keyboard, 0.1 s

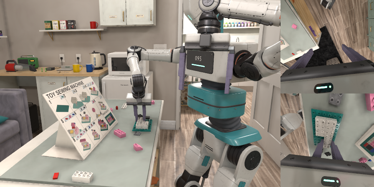R -5 443 1203, 4 92 39, -99 0 11, 31. L 195 157 697, -9 98 -18, 90 0 -43, 128. Base. Camera 1303, 0 24 97, 100 2 0

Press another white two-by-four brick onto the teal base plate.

R> z10
